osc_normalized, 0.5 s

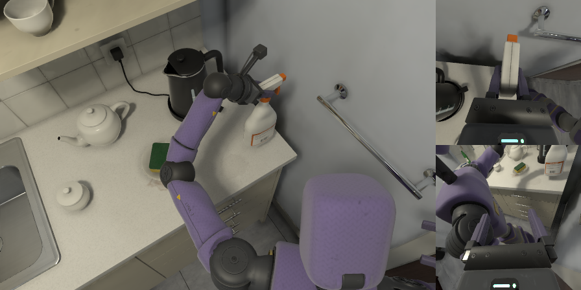R 160 -189 309, 15 94 -29, 94 -22 -24, 68. L 487 171 285, 57 -57 -59, -71 -71 0, 24. Camera -55 146 925, 48 15 -87, 23 -97 -4

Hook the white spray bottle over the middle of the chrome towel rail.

[0.003, -0.005, -0.001, 0.000, 0.000, 0.000, -1.00, -0.331, -0.580, 0.030, 0.000, 0.000, 0.000, 1.00]
